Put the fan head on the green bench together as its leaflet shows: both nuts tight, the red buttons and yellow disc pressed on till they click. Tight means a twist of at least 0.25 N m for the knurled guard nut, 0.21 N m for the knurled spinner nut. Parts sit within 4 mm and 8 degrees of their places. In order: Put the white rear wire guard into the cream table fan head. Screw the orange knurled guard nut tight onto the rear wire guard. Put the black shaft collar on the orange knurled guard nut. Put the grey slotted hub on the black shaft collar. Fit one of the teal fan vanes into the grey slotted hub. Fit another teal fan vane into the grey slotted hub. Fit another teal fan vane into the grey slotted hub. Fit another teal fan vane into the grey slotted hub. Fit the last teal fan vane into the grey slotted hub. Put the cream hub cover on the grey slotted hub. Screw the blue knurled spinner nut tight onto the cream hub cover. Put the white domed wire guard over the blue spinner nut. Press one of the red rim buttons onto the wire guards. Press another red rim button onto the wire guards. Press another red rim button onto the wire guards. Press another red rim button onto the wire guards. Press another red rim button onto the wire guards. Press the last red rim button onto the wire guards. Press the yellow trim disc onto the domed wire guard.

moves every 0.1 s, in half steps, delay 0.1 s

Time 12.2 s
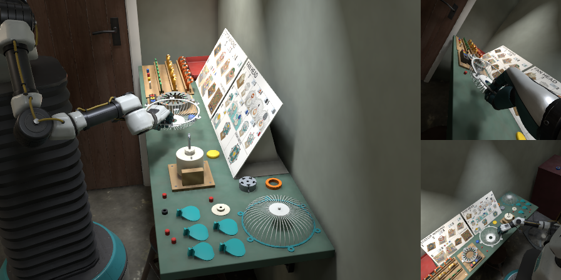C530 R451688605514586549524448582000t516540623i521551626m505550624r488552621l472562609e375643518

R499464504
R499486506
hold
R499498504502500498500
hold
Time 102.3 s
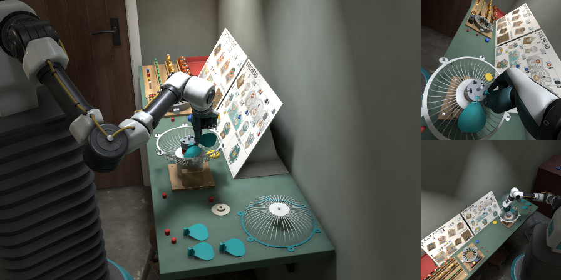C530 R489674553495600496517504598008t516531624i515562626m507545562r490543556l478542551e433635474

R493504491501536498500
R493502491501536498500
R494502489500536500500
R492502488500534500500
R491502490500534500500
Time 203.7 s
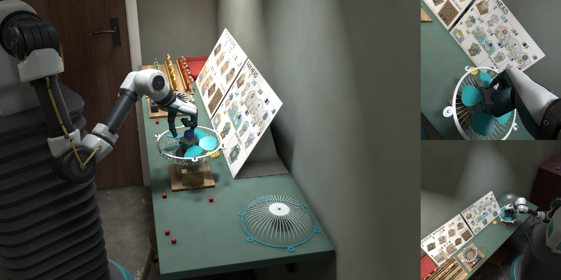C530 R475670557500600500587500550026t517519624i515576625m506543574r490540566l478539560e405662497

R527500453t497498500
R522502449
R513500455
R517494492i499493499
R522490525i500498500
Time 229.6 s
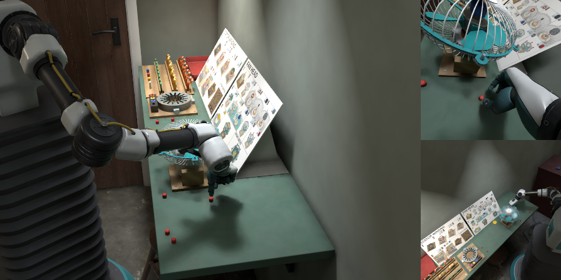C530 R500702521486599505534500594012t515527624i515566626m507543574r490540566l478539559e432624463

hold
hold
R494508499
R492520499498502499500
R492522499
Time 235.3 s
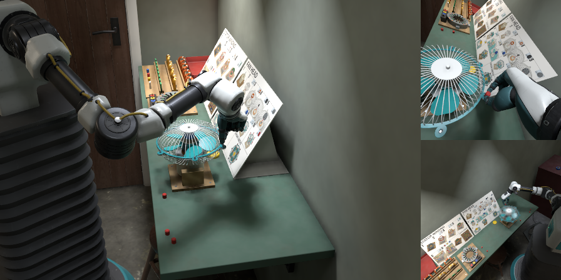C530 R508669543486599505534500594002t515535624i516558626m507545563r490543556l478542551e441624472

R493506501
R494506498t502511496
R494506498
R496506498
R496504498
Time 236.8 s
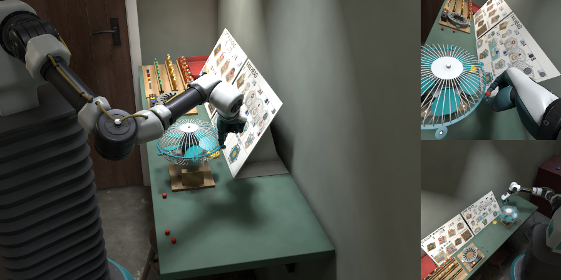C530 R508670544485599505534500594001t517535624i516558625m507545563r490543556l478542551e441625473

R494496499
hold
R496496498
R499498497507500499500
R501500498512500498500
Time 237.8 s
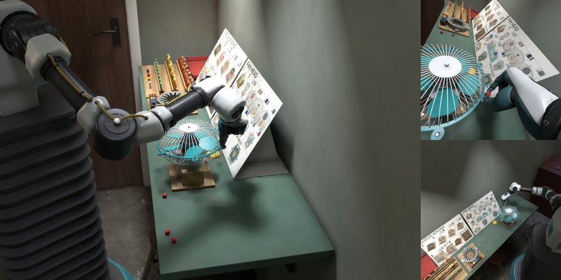C530 R509672544486598511534494594001t517535624i516558625m507545563r490543556l478542551e440625472

hold
hold
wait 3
R496494498t500511497
hold
hold
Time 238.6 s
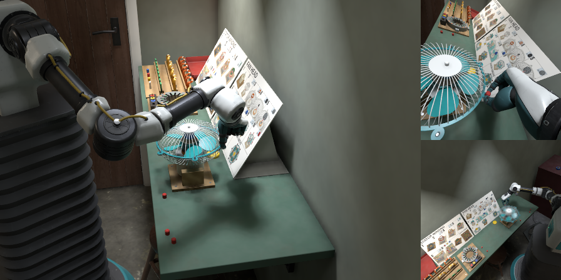C530 R509672544486598511534494594001t517535624i516558625m507545563r490543556l478542551e440625472

hold
Rt500505498i501494498
R496494498t500500499i500499500
R496490498t500498500i500502500
R494488499499500497500t500496500i499504500
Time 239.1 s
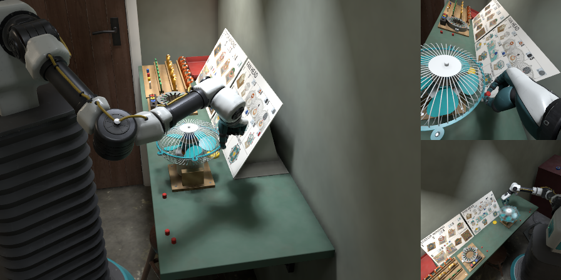C530 R509672544486598511534494594003t517534624i516559626m507545563r490543556l478542551e440625472

R492482499493502491500i499504499
R487478499487502484500i500503500
R487484501486500481500i500503500m500499505r500498504l500498504
R491492501487500484500t499499500m500499504l500499503
R494496499491500490500i499501500m500499508r500498507l501498506
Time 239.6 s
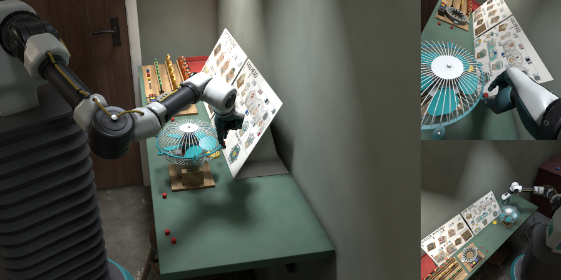C530 R508669544497600503534498594008t516530624i516564625m507544565r490542558l478541553e440622469

Rr500500504
Rr500500503l500500503
R494496498501500498500m499501503r500500502l500500502
Rm499500502r500500502l500500502
Rm500500502r500500502
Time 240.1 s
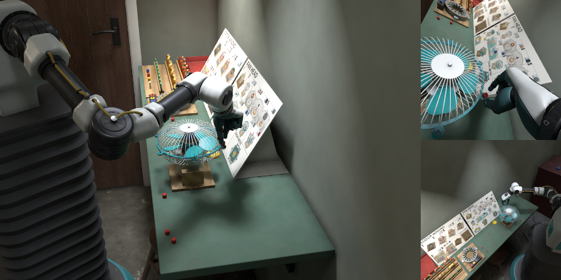C530 R508669544500600500534500594009t516530624i515564625m506543572r490541563l478540558e439622468

R496496498t499504500i500495500m500500502r500499502
R496498498
R496500498i501495500
R496504498t500503500i501494500
R494506498t500503500
R495506496t500503500i500495500
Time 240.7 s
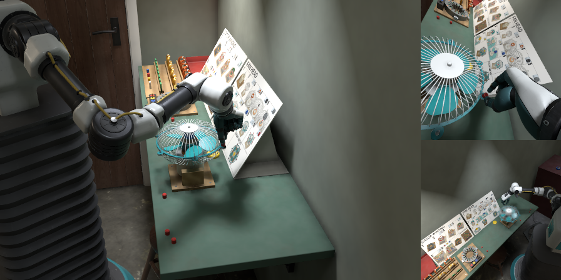C530 R508669544500600500534500594003t515534624i516559626m506543574r490540566l478539559e439623469

R495506496t500503500i500495500
R495508496t500499500i500498499
R495512496t501504499i501494498m500500499r500500499
R495516496t501506498i502492496m500500497r500500497l501500498
R494520493t501508498
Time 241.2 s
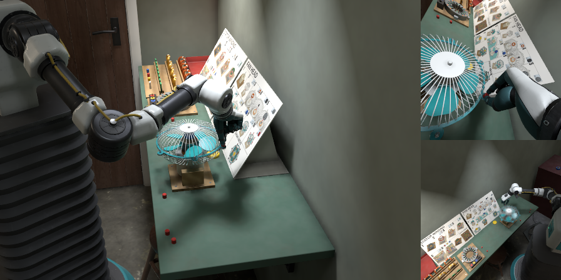C530 R508671545501600501534499594000t515535624i516554626m506543574r490540566l478539559e438625470

R496498498500500500500t501507498m500500497r500500497l501500497
R496496498m500500497r500500497
Rm500500497r500501498l500500498
Rt500507498i500496499m500500497r500501498l500501498
hold
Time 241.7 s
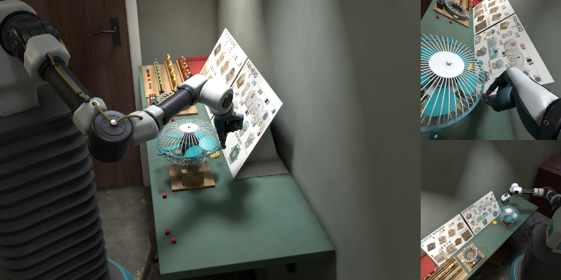C530 R509671545501600501534499594000t515535624i517552624m506544569r490540561l479539556e438625470

hold
R498480495500506500500t501504499i501497499
R504466491502512501500t500501500i500499500
R516480483503522499500t500493501i499509501m500500502r500500502l500499501
R529504473503532499500t500490501i498514501m500500504l500499503
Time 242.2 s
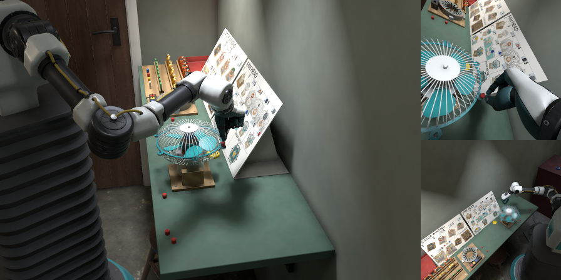C530 R510667544501600502540498592000t515537624i517552625m506544567r490541560l479540554e439621468

R535524465504536500500m500500502r500501503l500498503
R537534459504536502500t500495500i499508500m500500502r500500502
R532536457502536501500m500500502r500500502l500500502
R525538456503536499500t500499500m500500503r500500502
R515538454503536499500i500501500
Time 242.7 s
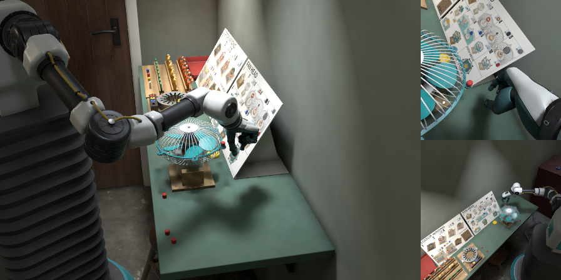C530 R520675534501600504568496574011t515528624i515565625m506544572r490541564l478539558e437624467

R508538456502536501500m500500502r500500502l501500501
R497538455500538500500
R488536458500538500500r500499501
R475532461502536501500
R464530463502536501500
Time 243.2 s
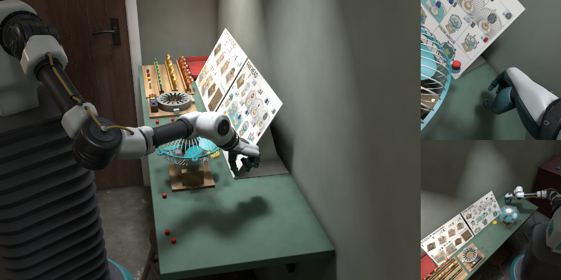C530 R521686523501600506589496546012t515527624i515566625m506543574r490541566l479539559e432626465

R451528466502536501500
R438526471502536501500
R423524478504536502500
R409522483504536502500
R397518491504534502500
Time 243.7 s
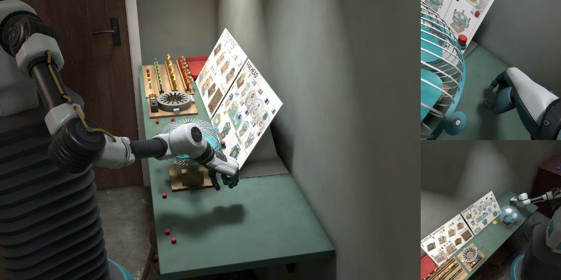C530 R506695516502600508599497515012t515527624i515566625m506543574r490540566l479539559e423623456

R393514500504530502500
R394510509506524502500
R393510517506522502500
R393510526506518502500
R400510531506514502500
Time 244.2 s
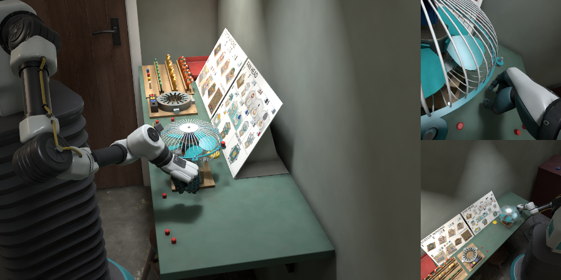C530 R478699518503599511599498489012t515527624i515566625m506543574r490540566l479539559e405629452

R417514532506512502500
R438516528504510502500
R466510518
R489502506
R498500499502500501500
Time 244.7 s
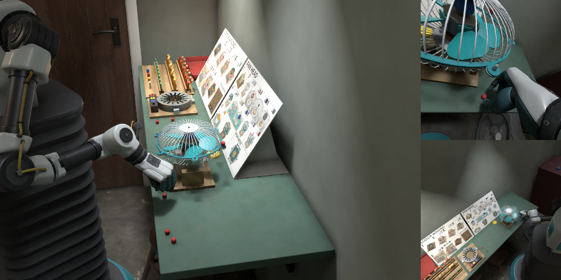C530 R462702525504599514598499481012t515527624i515566625m506543574r490540566l479539559e376647466

hold
R496498498
R496498500
R495510502
R495522502
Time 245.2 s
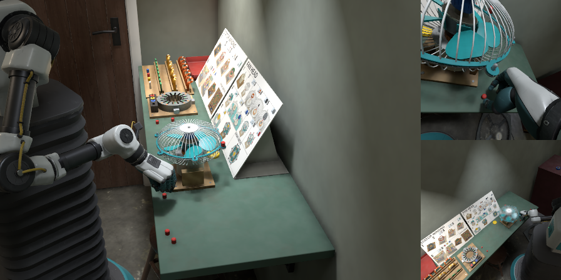C530 R462703525503599515598500481012t515527624i515566625m506543574r490540566l479539559e376647466

R495524502
R496518500
R497508501500500500500
hold
hold
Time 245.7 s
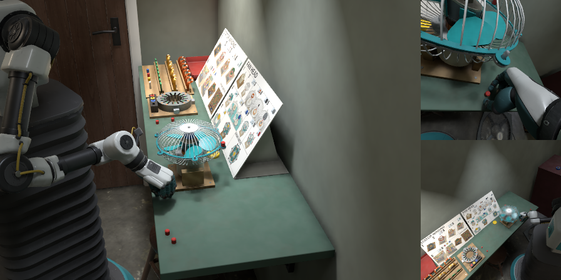C530 R461708525503599515598500481012t515527624i515566625m506543574r490540566l479539559e373649470

hold
hold
hold
R500500500
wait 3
R497500501t500505500i500496500
hold
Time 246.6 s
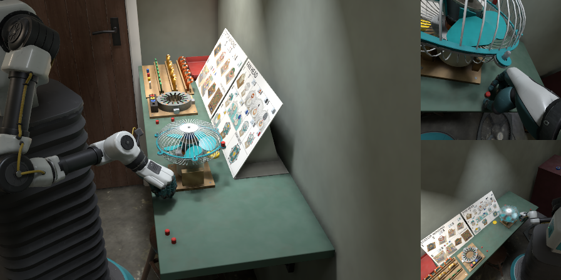C530 R462708525503599515598500481012t515527624i515566625m506543574r490540566l479539559e374650470

R497500501t500505500
Rt500504500i500496500
Rt500504500i500496500
Rt500504500i500496500
Rt500501500i500499500
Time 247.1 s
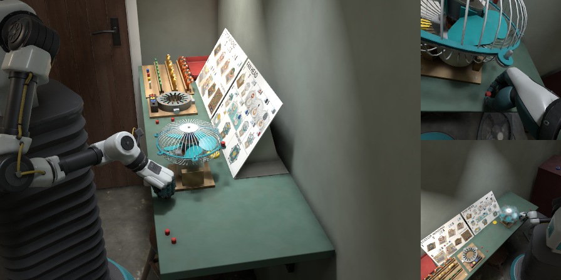C530 R462709525503599515598500481003t515534625i515560626m506544574r490540566l479539559e374650470

Rt501504499i501496499m500500499
R497494501t501508497i502492497m500500497r500500497l500500498
R497486501t501511496i502489496
R498476499m500500497l501500497
R496472498t501511497i501490497m500500497r500500497l501501497
R496480500m500500497
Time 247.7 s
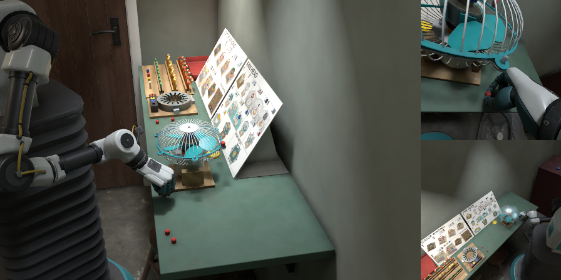C530 R462706525503599515598500481001t515535624i516559625m506544571r491540563l479539557e374649469

R497490501m500500497r500500497l500500498
Rm500500497r499500497l500500498
hold
R498494499i502489496m500500497r500501497l500501498
R501470494498508499500
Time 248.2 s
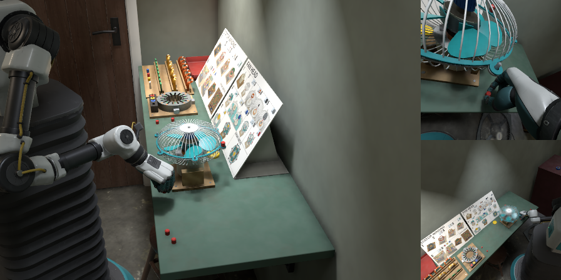C530 R462704525503599515598500481001t515536624i516559625m507544567r490540559l479540554e375648468

R503442488495516496500m500500497r500501498l500501498
R511420485494522493500
R517406486492524492500
R525402493492522492500i501490497m500501499r500501499l500501499
R529402504495520491500
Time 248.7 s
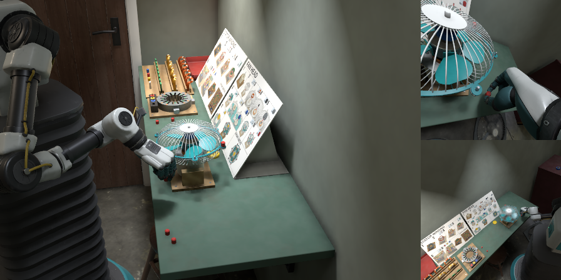C530 R465688522509599510594495467001t515535624i516559625m507544564r490541557l479541551e382646464

R533406519494516493500
R539412532496510494500r499502499
R545422548497506497500
R549434558
R550450571500498500500
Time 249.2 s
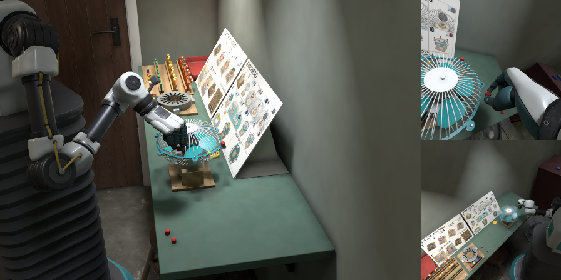C530 R475664528516599505589488455001t515536624i516559625m507545563r490543556l478542551e399657482

R551462579501494503500
R550478582503494503500
R551490585503496503500
R548506586505496504500
R544518584507498505500
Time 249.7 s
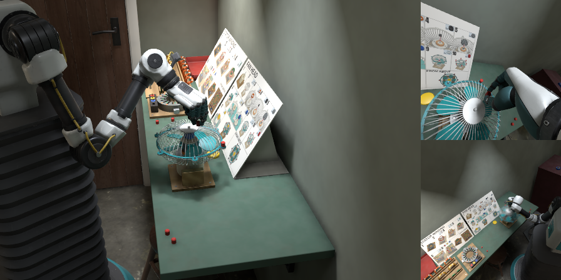C530 R490656549512599507590492458001t515536624i516559625m507545563r490543556l478542551e411663522

R544532580507502503500
R541542572507504503500
R529546554506506502500
R516542533504508500500
R505526513503506499500
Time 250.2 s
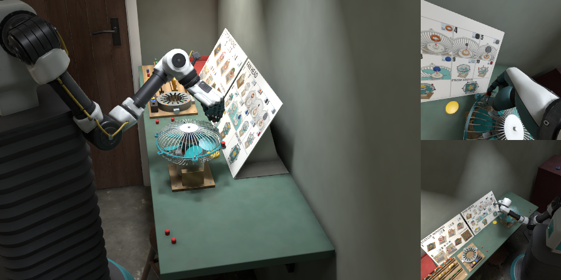C530 R502665570507599512590498457001t515536624i516559625m507545563r490543556l478542551e415660540

hold
hold
hold
R496500500
R494502504501500498500
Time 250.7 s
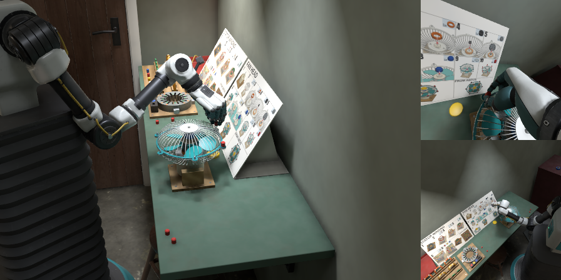C530 R503669571508599513589499454001t515536624i516559625m507545563r490543556l478542551e414660541

R494506504502500496500
R495506502
R497506501
R497506501
R496504498
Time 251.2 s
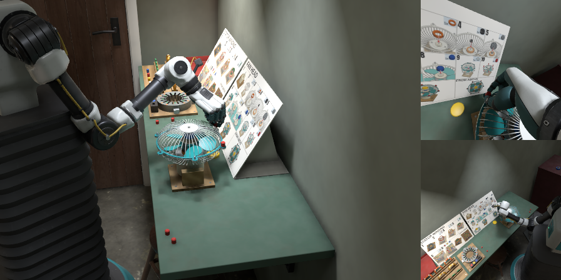C530 R502671572510599514589498454001t515536624i516559625m507545563r490543556l478542551e412660541

hold
R497498501t500507498i501492498
Rt500504499i501495499m500500501r500499501l500500501
Rm500500502r500499502l501499502
Rt500502499i500497499m500500501r500500501l500500501
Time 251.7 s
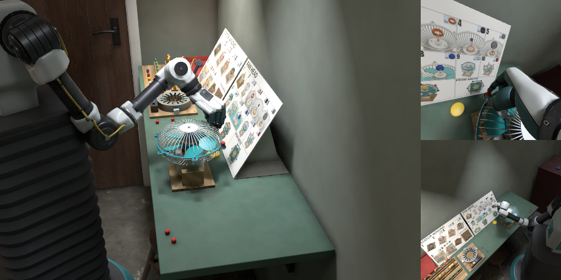C530 R502672572510599514589498454002t515535624i516560626m507545563r490543556l478542551e412661540

R496496500t501500500i500499500m500500499r500501499l500500499
R496492500t500498500i499502500
R496490500t501496500i500504500
R497486501495500502500t500496500
R499482502488500508500m500500501r500500501l501500501
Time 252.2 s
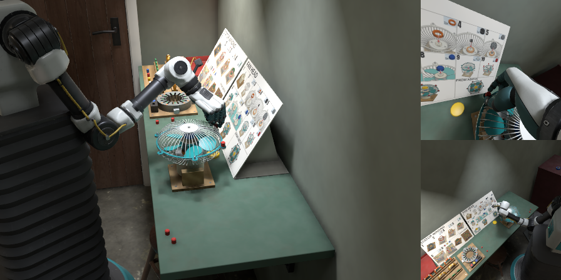C530 R502671572509599513589498454006t515532624i515563626m507545563r490543556l478542550e412661541

R499482502484500513500t500498500m500499505r500498503l501498503
R499490502481500514500m500499504r500496505l500499504
R497496501487500510500t500499500m499499507r500499504l501497504
R497496501494500504500m499500505r500499503l501499505
Rr500500502
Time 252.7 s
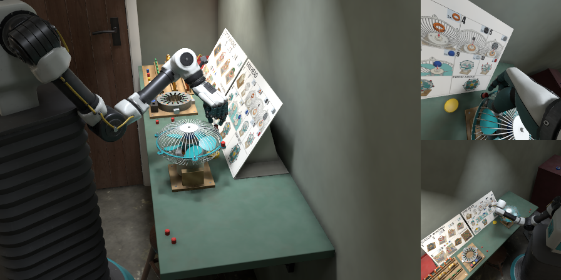C530 R502669572500600500589500454009t515530624i516564626m506543569r490541561l478539555e417657547

Rm500501503r500500502
Rm500500502r500500502l500500502
Rt500505500i500494500m500500503r500500504l500500502
R496500498
R496502498t500505500i501493500
R496504498t500505500i501493500
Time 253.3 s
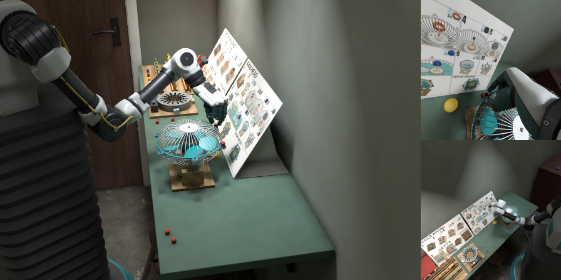C530 R502669572500600500589500454003t515534624i516560626m506544574r490540566l479539560e417656547

R496506500t500504500i501493500
R497508501t500504500i501493499
R497510501t500505500i500498499
R496512500t500503499i501493498
R494516499t501508497i501489497m500500498r500500498l500500498
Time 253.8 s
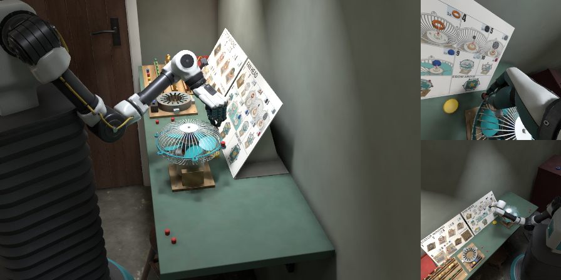C530 R503670572500600500589500454000t515537625i516556627m506544574r490540566l479539560e417657546

R496520500m500500497r500500497l501500497
R494522499m500500497
R496498500500500500500m500500497r500500497l501501497
R496498500499500502500
Rt501507498m500500497r500501498
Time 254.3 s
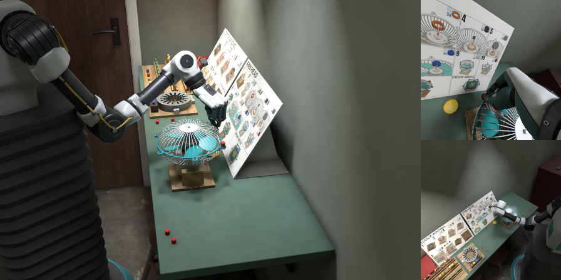C530 R503670572501600500589499454000t515539624i516552626m506544570r490540562l479539556e417657546

R493502501t501506498i502491497m500500497r500501498l500501499
Rt501507498i502490496r500501498l500501498
Rt501508498i502489496m500500497r500501497
R493496501
R493478501499498502500t500501499i500497498m500500501r500499501l501499501
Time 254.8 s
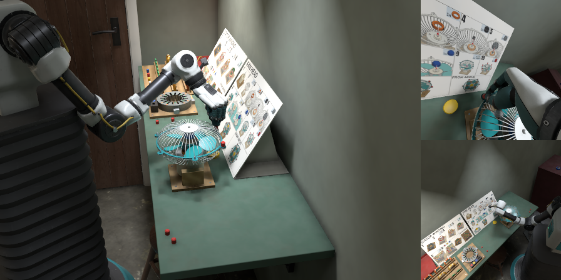C530 R503670572501600500589499454000t515541624i517551625m506544566r490542559l479541554e417657546

R493458501t500492500i499509500m500500506r500500502l501499504
R496448500500500500500t500487500i498516500m500499508r500499507l500499504
R496458498t500488501m500500503l500500503
R498474499m500500502l500500502
Rm500500502l500500502
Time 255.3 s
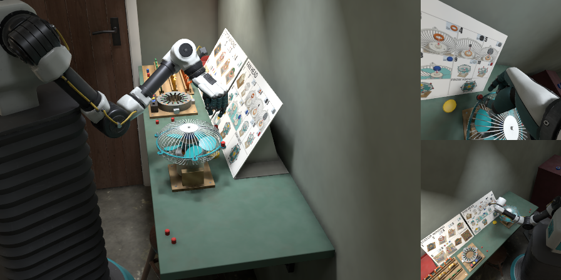C530 R502661572500600500589500455010t515529624i515565625m506543572r490540565l479540558e420655549

Rm500500502
hold
Rl500499501
B498506498
B496516495
B493525492
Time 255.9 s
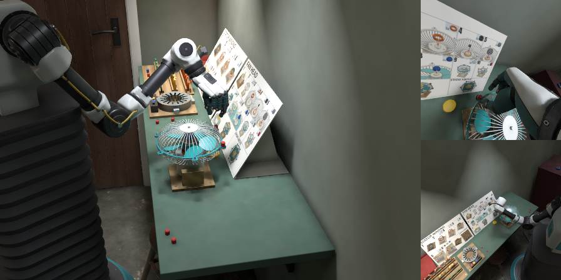C530 R502661572500600500589500454013t515527624i515567625m506543574r490541566l478539560e419654550

B491533490
B489541489
B488546487
B487550486
B487552485
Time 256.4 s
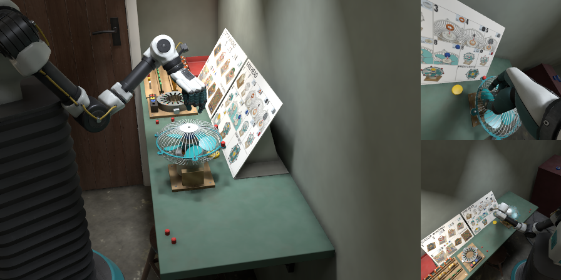C530 R483660578500600500587500450013t515527624i515567625m506543574r490541566l478539560e401655558

B487552484
B487552484
B487550486
B488544487
B489538488
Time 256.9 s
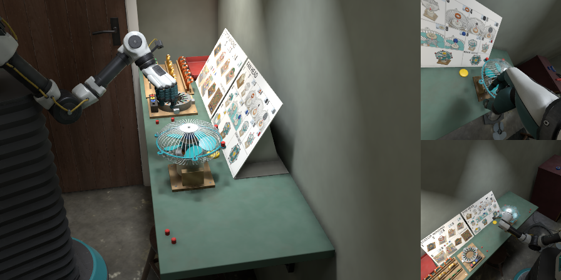C530 R459659587501600500584499445013t515527624i515567625m506543574r490541566l478539560e379654572

B492531491
B495522494
B497513496
hold
hold
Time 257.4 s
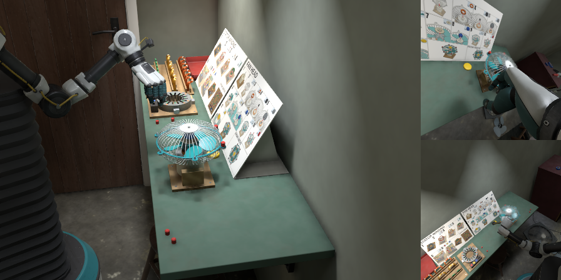C530 R451660593500600499582500443013t515527624i515567625m506543574r490541566l478539560e368654581

hold
hold
hold
hold
hold
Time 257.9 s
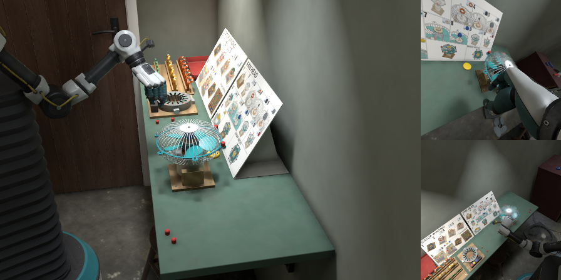C530 R452661592500600500582500443013t515527624i515567625m506543574r490541566l478539560e368654581

hold
hold
R501490467
R502484434499498498500
R507484408499498496500
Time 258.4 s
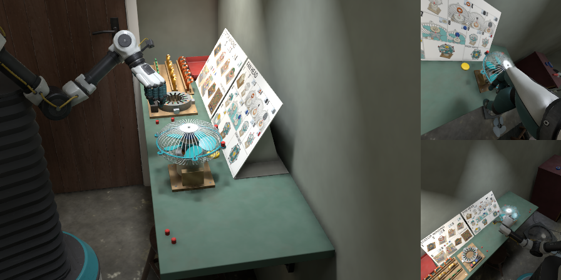C530 R452660588500600500582500443013t515527624i515567625m506543574r490541566l478539560e369654579

R509488394499500496500
R512492391497500497500
R515498394
R519504395496500499500
R519508395496500501500
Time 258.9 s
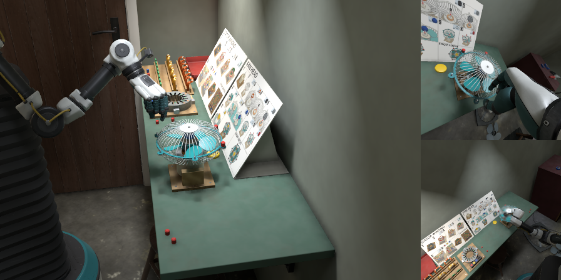C530 R456659559503600498583496444013t515527624i515567625m506543574r490541566l478539560e373655547

R521514396
R521522396498498501500
R520532400498498501500
R521540404498498501500
R520548408499496502500
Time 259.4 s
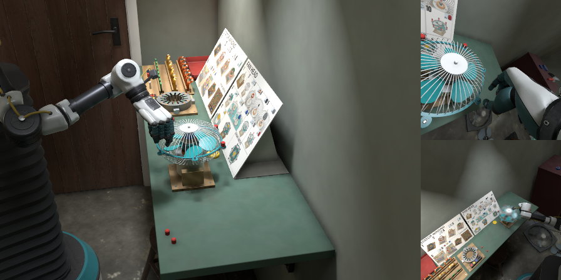C530 R462666530501600495584496445013t515527624i515567625m506543574r490541566l478539560e372638510

R517552411501496502500
R513556410502494501500
R513560410502494501500
R510564413502494501500
R507568415502494499500
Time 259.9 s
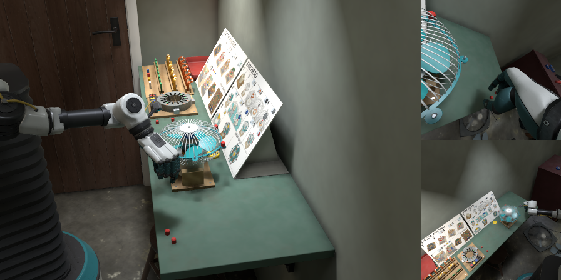C530 R467682505499600496586499449013t515527624i515567625m506543574r490541566l478539560e369622494

R503570416502492499500
R501570421502492499500
R499560435502492499500
R498548454502492499500
R498526477
